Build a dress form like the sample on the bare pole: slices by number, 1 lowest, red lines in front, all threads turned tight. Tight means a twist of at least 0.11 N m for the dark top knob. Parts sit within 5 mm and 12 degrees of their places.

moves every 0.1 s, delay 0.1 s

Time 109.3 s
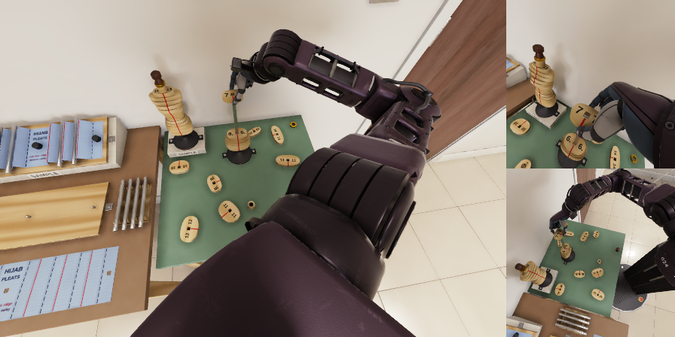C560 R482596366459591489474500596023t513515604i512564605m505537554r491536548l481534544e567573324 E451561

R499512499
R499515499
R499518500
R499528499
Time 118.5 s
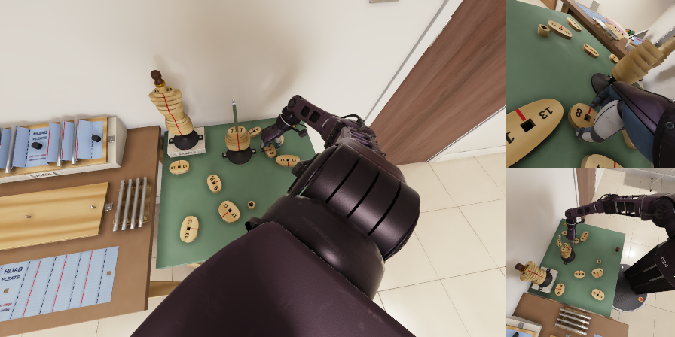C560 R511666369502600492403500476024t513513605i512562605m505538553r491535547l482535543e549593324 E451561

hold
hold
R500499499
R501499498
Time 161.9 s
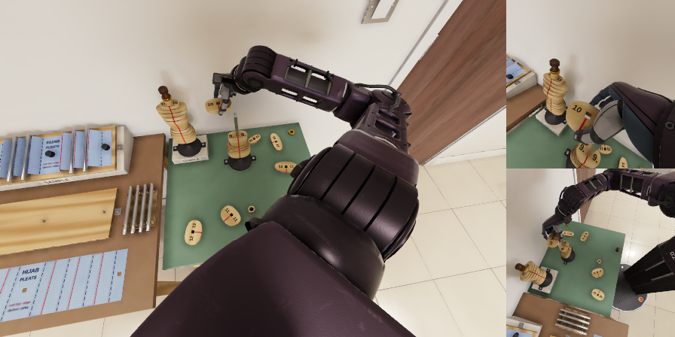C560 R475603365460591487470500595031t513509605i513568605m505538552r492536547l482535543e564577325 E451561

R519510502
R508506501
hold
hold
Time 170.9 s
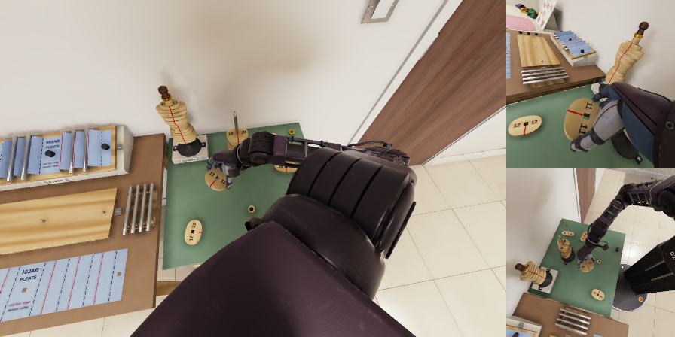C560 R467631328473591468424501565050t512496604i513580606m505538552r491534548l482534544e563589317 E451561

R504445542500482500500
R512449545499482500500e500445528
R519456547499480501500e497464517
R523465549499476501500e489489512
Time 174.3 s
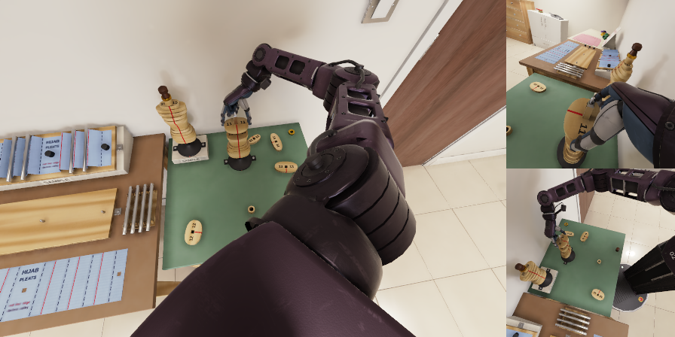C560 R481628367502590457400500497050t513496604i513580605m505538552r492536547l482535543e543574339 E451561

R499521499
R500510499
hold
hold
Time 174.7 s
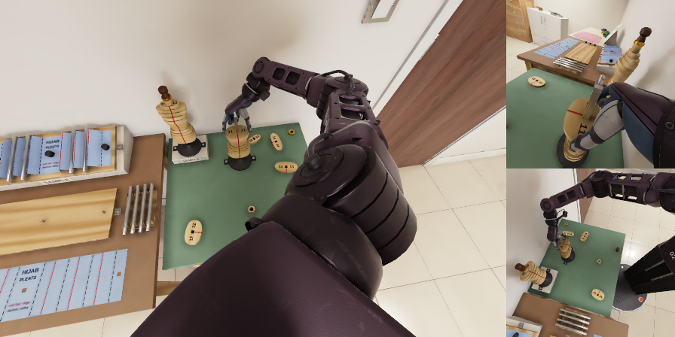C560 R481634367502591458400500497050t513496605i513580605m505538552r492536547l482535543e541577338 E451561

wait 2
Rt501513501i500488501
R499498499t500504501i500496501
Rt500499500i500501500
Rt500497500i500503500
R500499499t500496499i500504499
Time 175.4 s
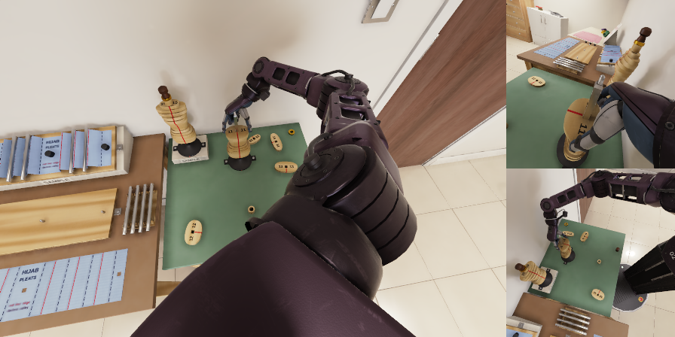C560 R481633367502591458400500497052t513495604i513582605m505538552r492536547l482535543e541576338 E451561

R500498499t500495498i500507498m500499504r500499503l500500502
R500492502t500497499i500505499m500498506l500499503
R499483505501501500500m500499506r500498506l500498505
R498465507501505500500m500500505r500499503l500499503
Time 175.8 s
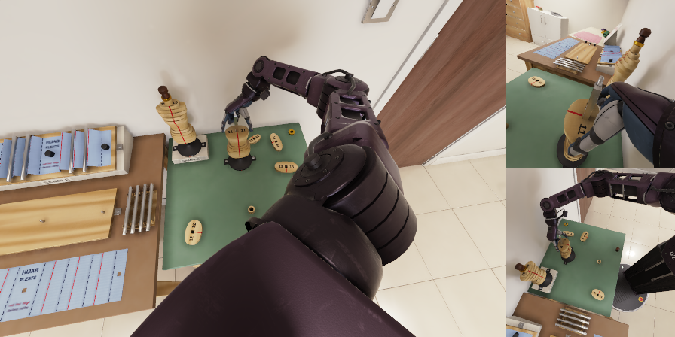C560 R481632368502591458400500497060t513490603i513589604m505536557r492535549l482534545e542575339 E451561

R495449504501508501500m500501504
R490444495500508501500m500500503r500500502l501500501
R483451483500506501500r500499502l501500501
R472464467499503501500m500500501r500499502e510484500
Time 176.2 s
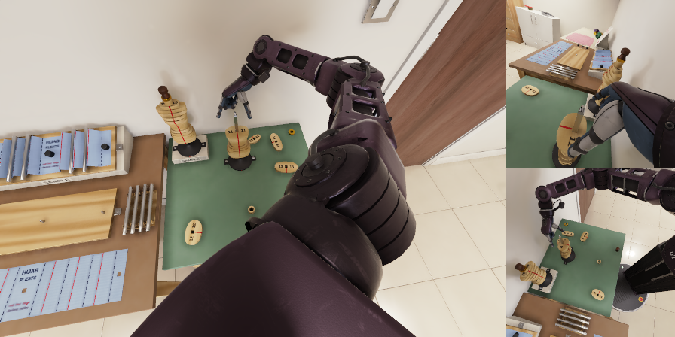C560 R479617369498591459400500505060t513490603i513589604m505537561r492534552l482533547e546569339 E451561

R464478456499500501500r500500502l500500501e503491501
R459495447498498501500l500500501
R459509443499497501500l500500501
R463524443499497500500l500500501
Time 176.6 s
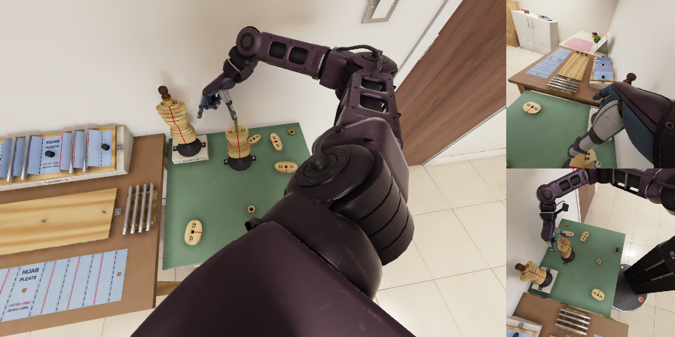C560 R465608352497591458400499506060t513490603i513589604m505537562r492533555l482533549e547566339 E451561

R468533444
R473542447500499500500
R477546448
R481551450
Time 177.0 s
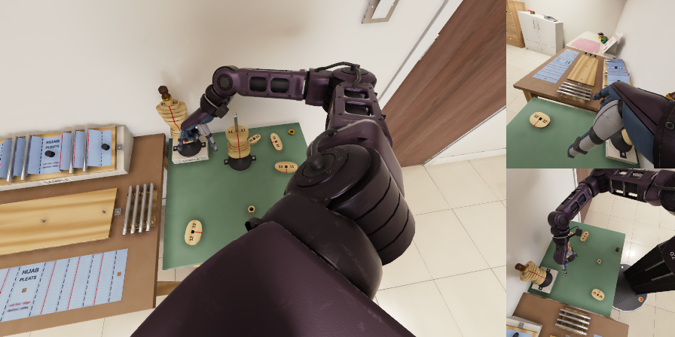C560 R453621332498590457400499503060t513490603i513589604m505537562r492534555l482533549e541576338 E451561

R484553453
R487555455500501500500
R489556457
R491557458501502499500
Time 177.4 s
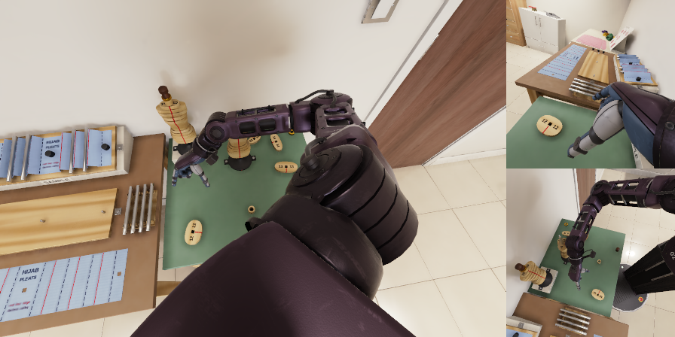C560 R447641314498590457400499504060t513490603i513589604m505537562r492534555l482533549e536589333 E451561

R492559459501502499500
R494555463501502500500
R495549467500502500500
R497539474
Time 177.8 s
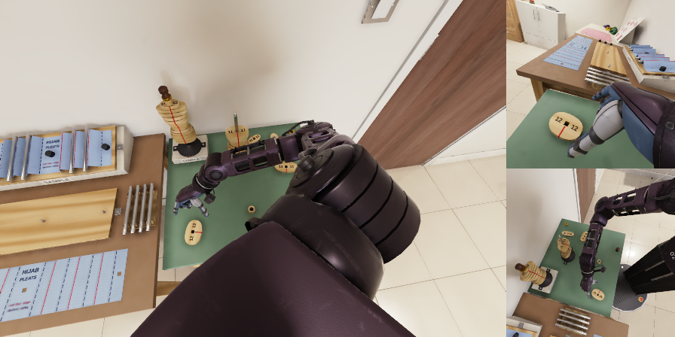C560 R444662300497590457400500506060t513490603i513589604m505537562r492534555l482533549e531603324 E451561

R498530480
R499517490501501500500
R499506496
hold
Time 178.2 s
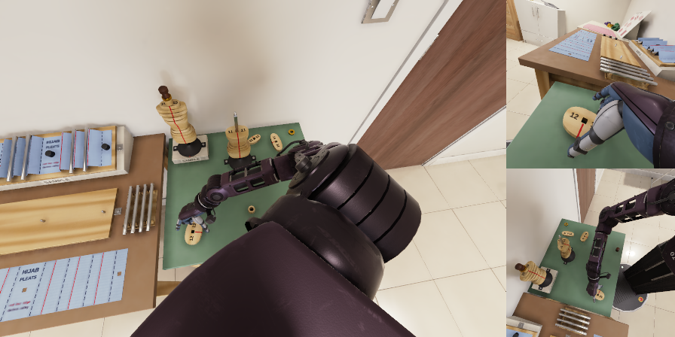C560 R444673293497590458400500507060t513490603i513589604m505537562r492534555l482533549e529607319 E451561

hold
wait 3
R499500501
hold
hold
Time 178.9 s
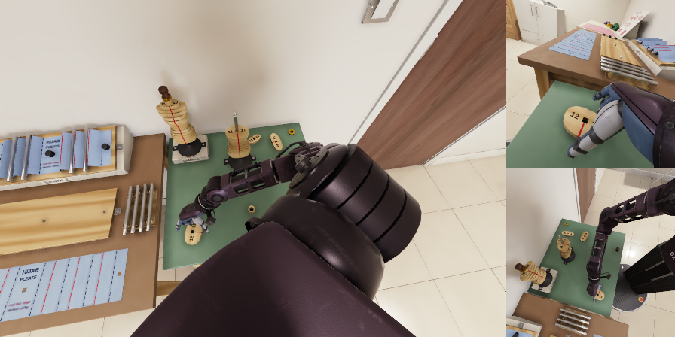C560 R443673293497591458400500508060t513490603i513589604m505537562r492534555l482533549e529607319 E451561

R500500499
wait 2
R500502499t500505501i500495501
R500505499t500510501i500491501
R499507499
R499507499t500507500i500493500
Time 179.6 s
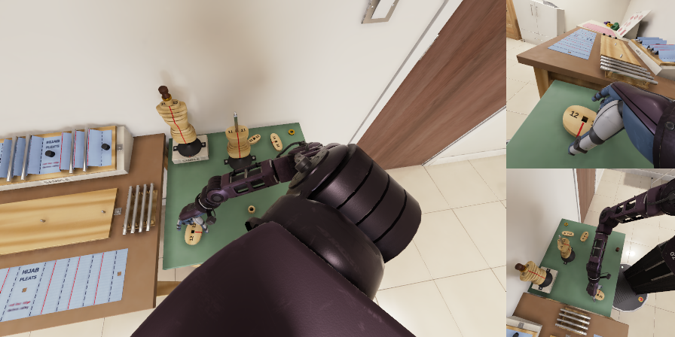C560 R444674293497591458400500508050t513496604i513582605m505537562r492534555l482533549e528607319 E451561

R499507499i500497501
R500507499t500508501i500491501m500500499
R500507499t500501500i500499500m500500501
R500507499
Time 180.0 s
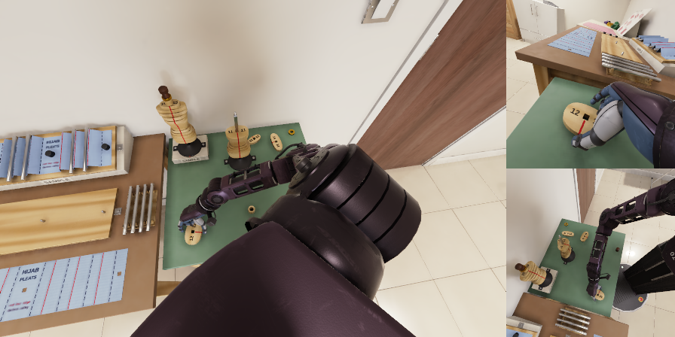C560 R444677293497591458400500507040t513503605i513574606m505537562r492534555l482533549e527608318 E451561

Rm500500501
hold
hold
Rt500507500i500493500
Rt500513500i500487500
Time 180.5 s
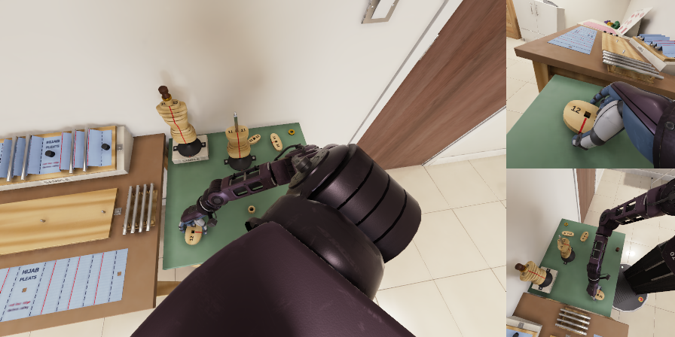C560 R444678293497591458400500508042t513502604i513577605m505537563r492534555l482533549e527608318 E451561

Rt500505500i500495500
Rt500505500i500495500m500500499
Rt501511500i501490500m500500497r500500498l501500498
Rt501516499i501485499
R500499500m500500497r500500497
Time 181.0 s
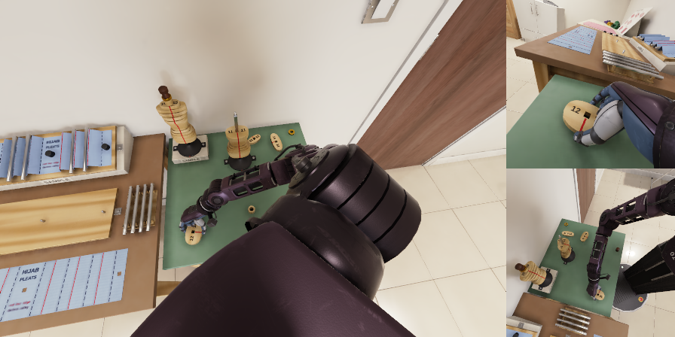C560 R444678293497591458400500508034t513508605i513571605m505537561r492534554l482533549e527608318 E451561

R500492501500501500500t500516498i501484498m500500497l500500498
R501483504500504500500r500500498
R505470512500512500500m500500497r500500498l500500498
R510460522500520500500r500500498
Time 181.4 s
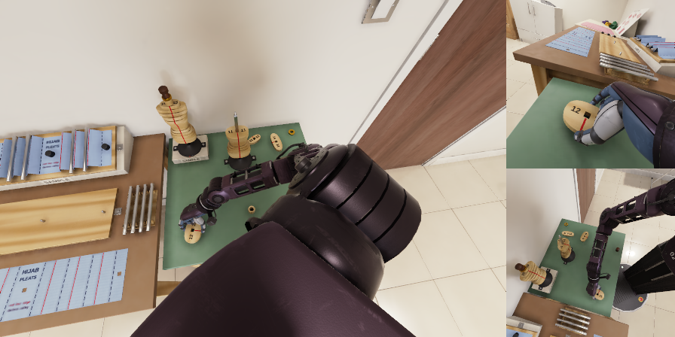C560 R444674294495591458401500511033t513508604i512570605m505537558r492533552l482533546e529608318 E451561

R514455531500528500500
R516455537500532500500m500500498r500500498l500501498
R517456539500533500500
R518456541500533500500
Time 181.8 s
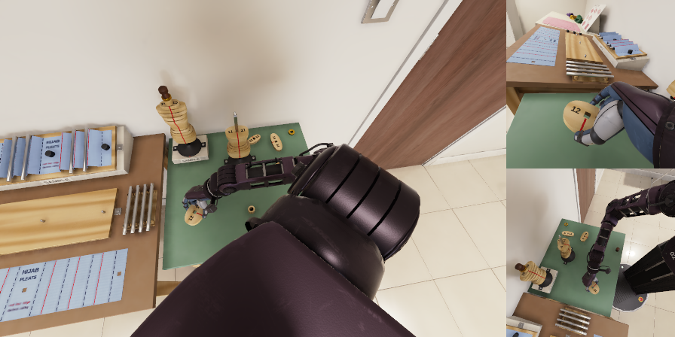C560 R449657307481591462411500545033t512508604i512570605m505537555r492533550l482534545e542605316 E451561

R519454540500531500500m500501498r500501499l500501499
R520452540500529500500e521486501
R520450539500525500500
R520447539500522499500
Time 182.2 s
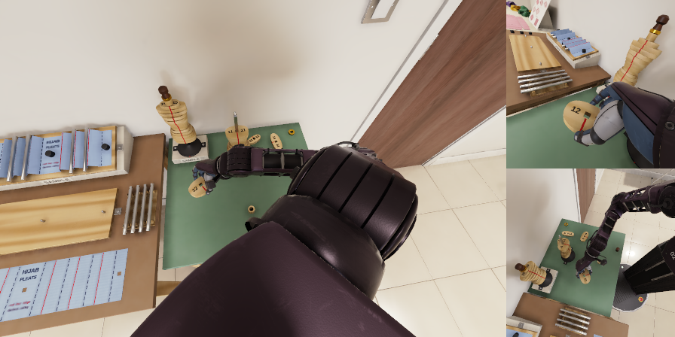C560 R457637325466590474438500579033t512508604i512570605m505538553r492534548l482535543e554600314 E451561

R521446538500518499500r499501499
R521446538500516499500
R521447539500514500500
R522448540500513500500
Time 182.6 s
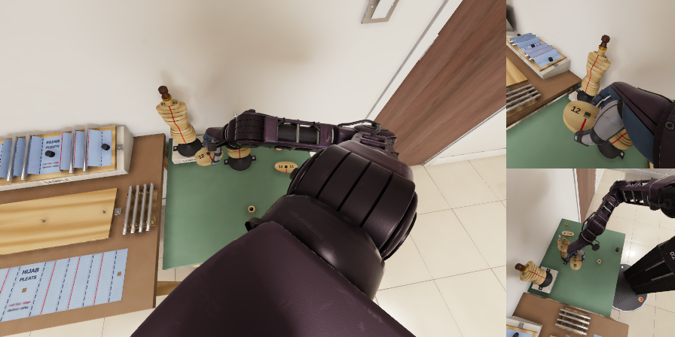C560 R465617340462591482457500590033t512508604i512570605m505538553r491535548l482535543e559588321 E451561

R524454543500512500500
R527462546500513500500
R527479545501513500500
R527495541501513500500
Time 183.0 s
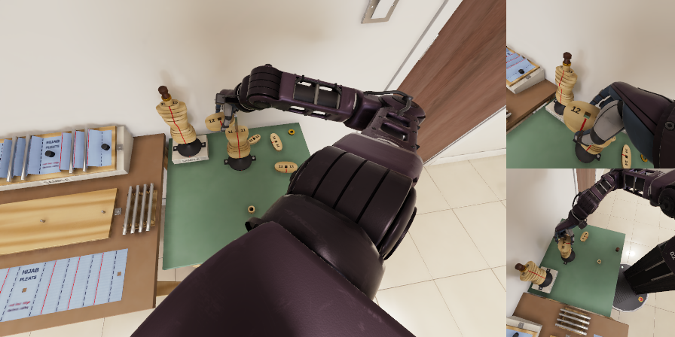C560 R475602357459590488473500596033t512508604i512570605m505538553r491535547l482535543e565576324 E451561

R521508531500510499500
R514512520500507499500
R506508510
R502504503501502500500
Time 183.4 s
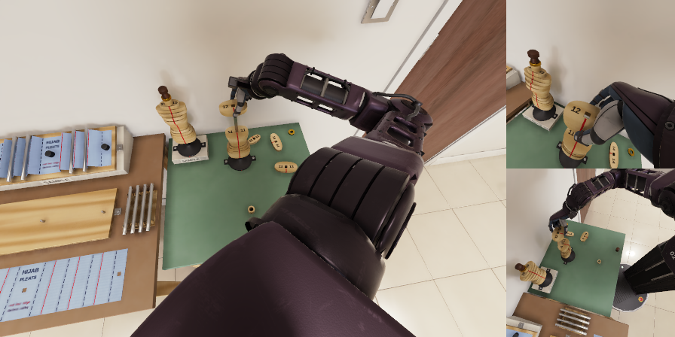C560 R482605366458591492482501598033t512508604i512570605m505538553r491535547l482535543e566578322 E451561

hold
R499500499
hold
hold
hold
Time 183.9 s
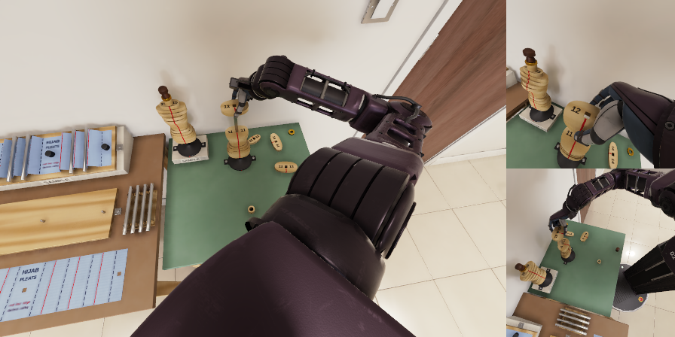C560 R482606366458591493484500599033t512508604i512570605m505538553r491535547l482535543e566579321 E451561

hold
R498499498
hold
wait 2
R499504499
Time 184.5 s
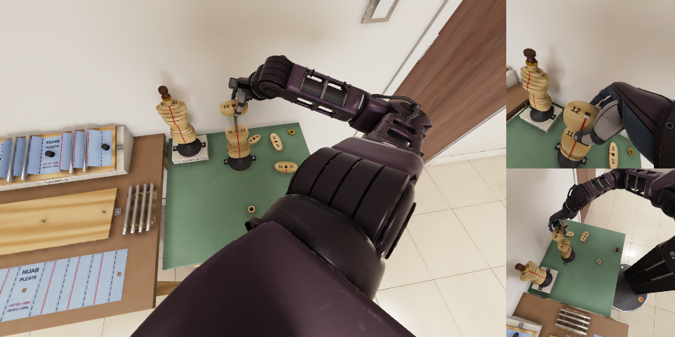C560 R482606366458591493484500599033t512508604i512570605m505538553r491535547l482535543e566579321 E451561

R498508498
R498511498500501500500
R499511498
R500512499
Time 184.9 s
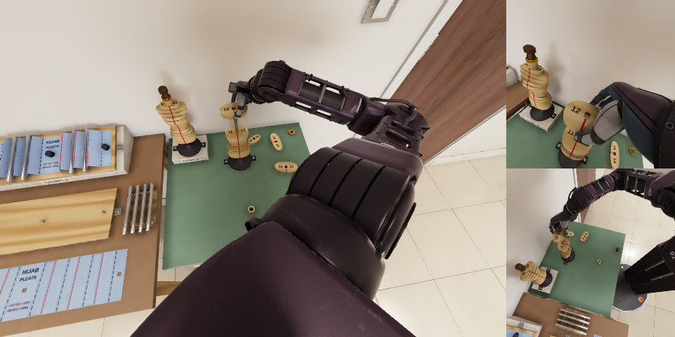C560 R481609366458591493484500599033t512508604i512570605m505538553r491535547l482535543e566581320 E451561

R500515499
R499519499
R499524499
R499533499e498513492
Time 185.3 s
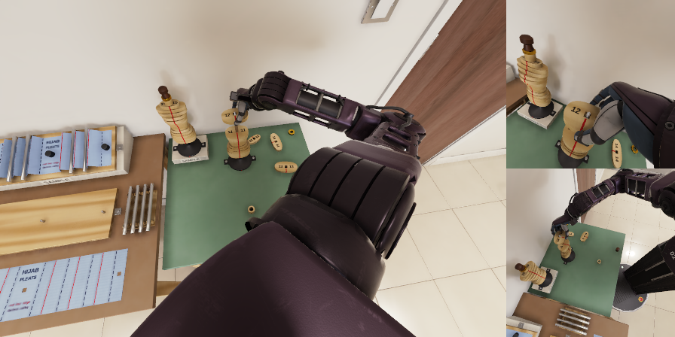C560 R481616366458591493484500599033t512508604i512570605m505538553r491535547l482535543e566584318 E451561

R499541499
R499537499
R499527499
R499513499
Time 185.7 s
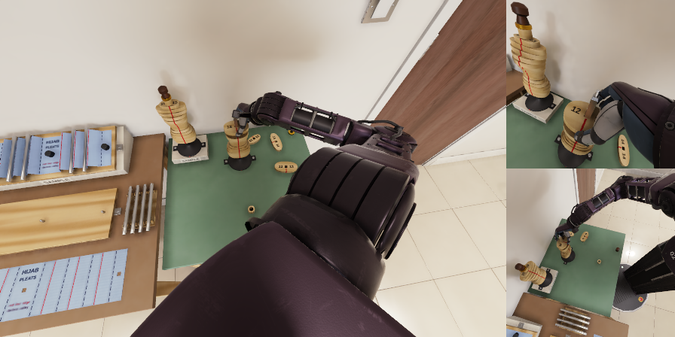C560 R481629366458591493484500599033t512508604i512570605m505538553r491535547l482535543e564590314 E451561

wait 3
Rt501508500i501492500
R499498499t500501500i500500501
Rt500498500i500502500
Rt500496500i500504500
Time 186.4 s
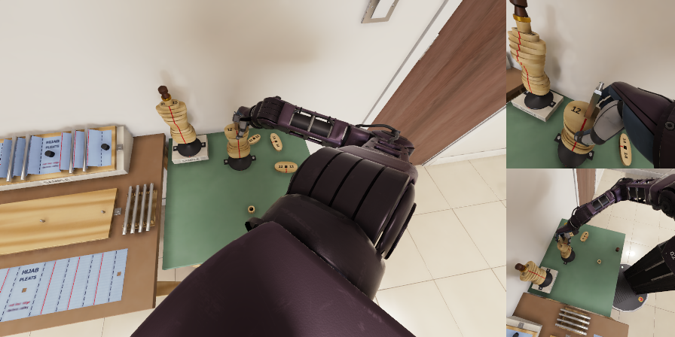C560 R481630366458591493484500599035t512507604i512572606m505538553r491535547l482535543e564591314 E451561

Rt500491500i500508499m500499502r500500501l500500501
R500499500i500508500m500500505l500499503
R504495501i500505500m500500505r500499505
R510490502t501499500i501501500m500500505r500499504l501498504
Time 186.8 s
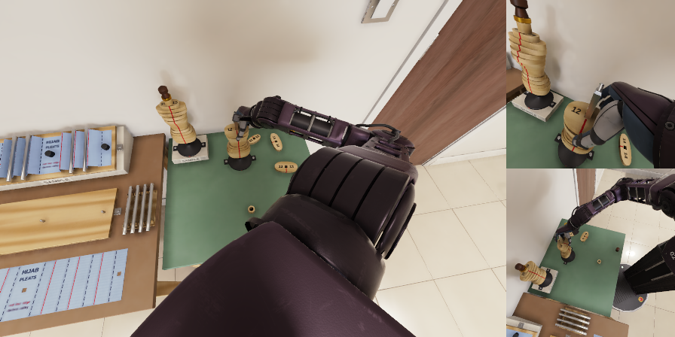C560 R482630366458591493484500599047t512499605i512580605m506537556r491535549l481534545e565590314 E451561

R524489504499499500500m500500504l500500503
R538491506498498500500m500499504r500500502
R548500507497495500500r500500502l500500501
R552509505498492500500l501500501
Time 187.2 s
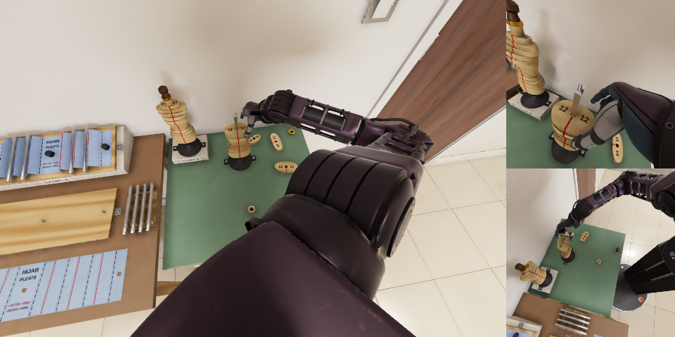C560 R492627368458590491483502598047t513499605i513580605m505537561r491534553l481534548e574581311 E451561

R551519501499491501500r500500502
R549526498500493502500e517494476
R545534494501496502500l500499501e510513469
R540540491502500502500r500500501e505521469
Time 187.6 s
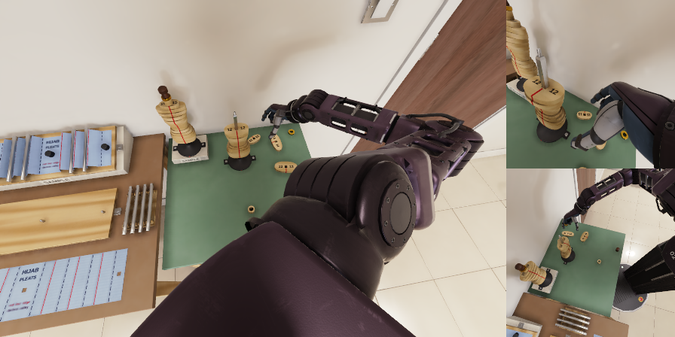C560 R511634368457589485473503596046t513499605i513580605m505536562r491534555l482534549e581578302 E451561

R533545487502504501500e502521472
R527548485501508500500
R521549484501511499500
R515548485501514498500
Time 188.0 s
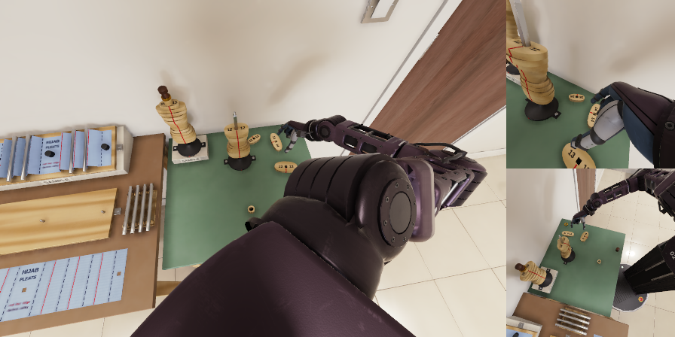C560 R524651363455589490479500598046t513499605i513580605m505536562r491534555l482533550e580586292 E451561

R509546485501515497500
R505542486500515497500
R503533488500512498500
R501522492500508498500
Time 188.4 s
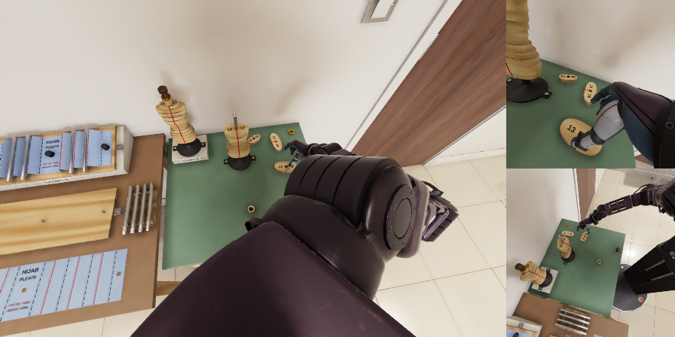C560 R528668358457590499498500600046t513499605i513580605m505536562r491534555l482533550e572601279 E451561

R500511496500504499500
hold
hold
hold
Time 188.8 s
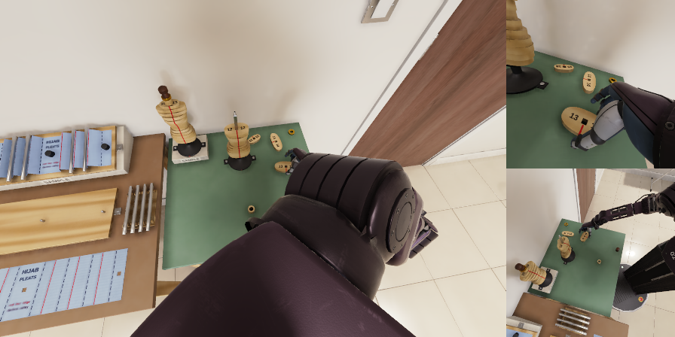C560 R529673357457590501503500600046t513499605i513580605m505536562r491534555l482533550e569604277 E451561

hold
hold
R499499500
R499499501
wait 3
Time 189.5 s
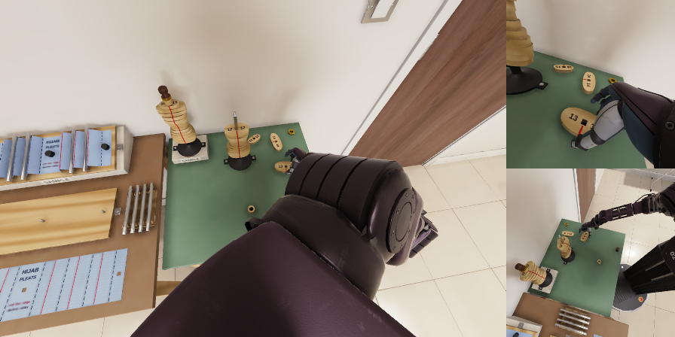C560 R529672357457590501503500600046t513499605i513580605m505536562r491534555l482533550e569604277 E451561

R500507500t500505500i500495500
R500514500
R499515500i500495500
R499511500t500501500i500498500
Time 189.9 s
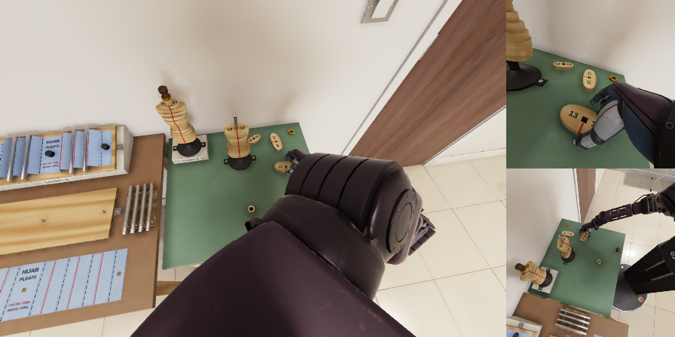C560 R529676357457590501503500600040t513503605i513576605m505536562r491534555l482533550e569604278 E451561

Rt500506500i500493500m500500499r500500499
Rt500502500i500498500m499500500r501500500
Rt500505500i500494500r500500499
Rt500499500i500502500m500500501r500500501
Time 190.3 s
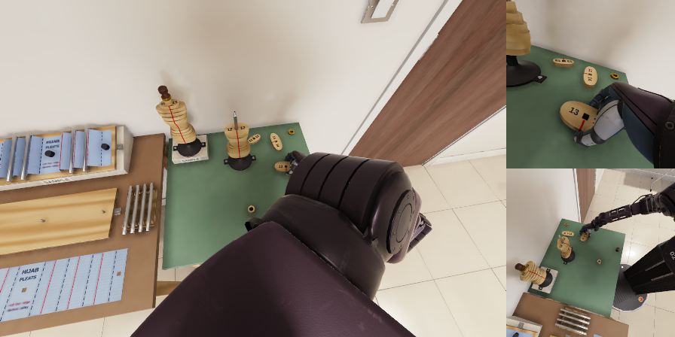C560 R529678357457590501503500600034t513507605i513571605m505536562r492534555l482533550e568605280 E451561

hold
Rt500509500i500490500
Rt500511500
Rt500511500
Rt500502500i500498500r500500499
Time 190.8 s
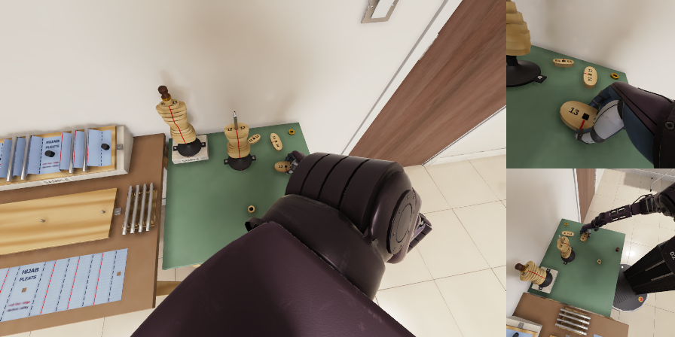C560 R529678357457590501503500600028t513511605i513566606m505536563r492534556l482533550e568605280 E451561

Rt501508499i501492499m500500498r500500498l501500498
Rt501514498i502486498m500500497r500500497
R498495500
R497487500t500517497i501483497m500500497r500500498l501500498
R494471501t501516497m500500497r500500498
R489454501r500500498l500500498
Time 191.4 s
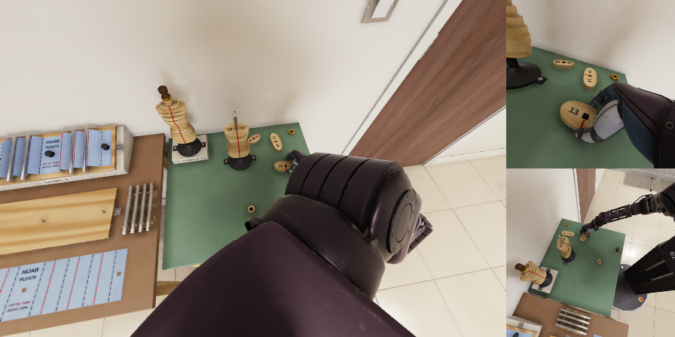C560 R529675357458591501503500600027t512512605i513566606m505536559r492534553l483533547e569604278 E451561

R483440503m500500497r500500498l500500498
R478433505500499500500
R474431506500497500500m500500497r500500498l500501498
R473431507500496500500
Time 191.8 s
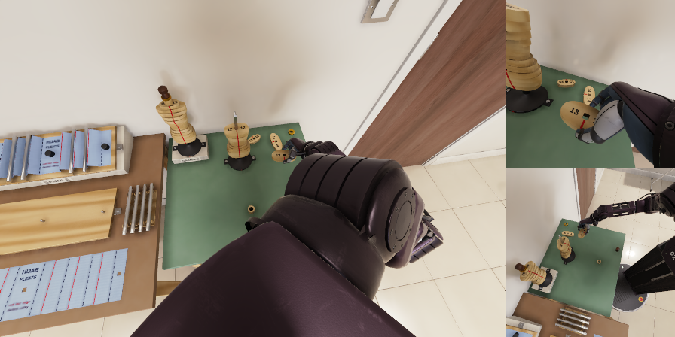C560 R522652359458591501502500600027t513512604i512566606m505536556r492533551l482533545e571602276 E451561

R472430508500494500500
R472432508500492500500m500501499r500501498l500501499
R470432508500490500500
R468433509500489500500
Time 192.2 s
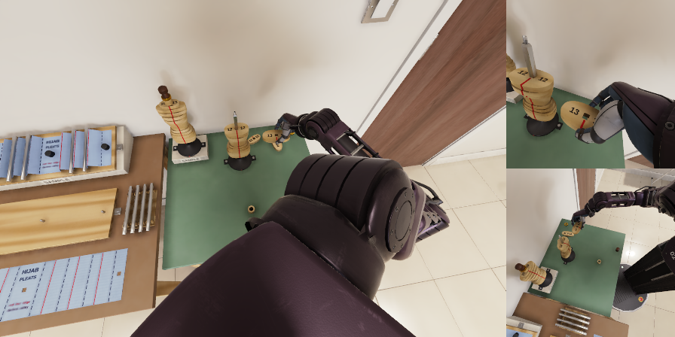C560 R512626362458591498494500600027t513512604i512566606m505537554r492534549l482534544e574596289 E451561

R464438509500489500500e499471554
R459448509500491500500e498461556
R454466507t500516498m500500499r500501499l500501499e492462553
R449486507
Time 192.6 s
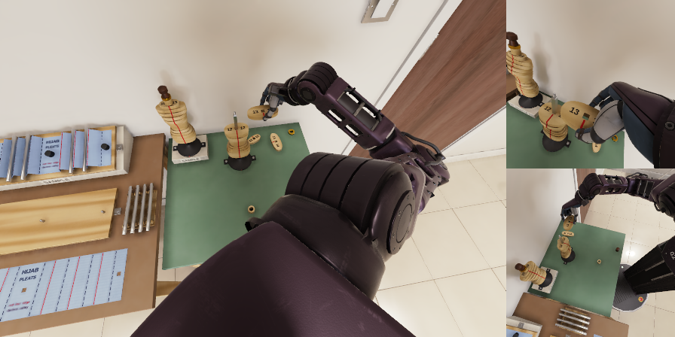C560 R501606365459591493482500598027t513512604i512566606m505537553r492534548l482534543e574587305 E451561

R454503505500501501500
R465510504500503501500
R479510502
hold
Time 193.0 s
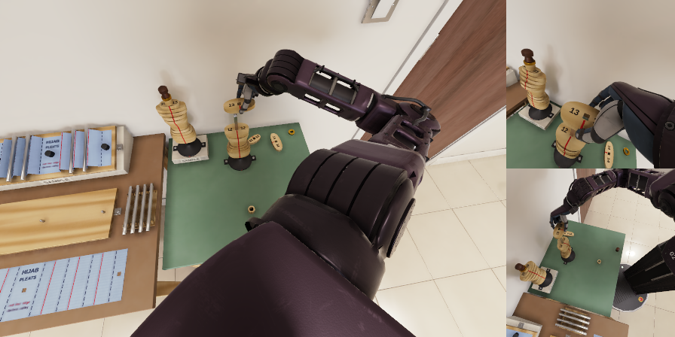C560 R483604367458591493483500599027t512512605i512566606m505537552r492535547l482535542e567577321 E451561

hold
hold
hold
hold
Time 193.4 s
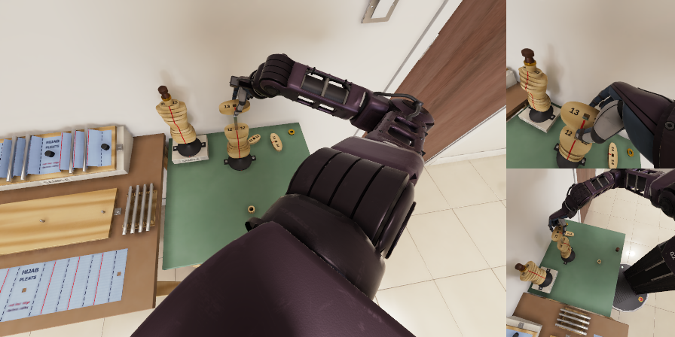C560 R482605367458590493483500599027t512512605i512566606m505537552r492535547l482535542e567578322 E451561

R498500499
R498501499
hold
R499500499
hold
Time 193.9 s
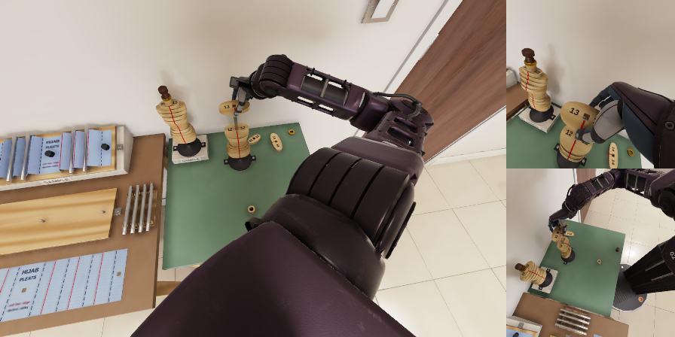C560 R482606367458590493483500599027t512512605i512566606m505537552r492535547l482535542e567578322 E451561

hold
R499503499
R498507498
R498511499
R498511499
R499512499e500502498
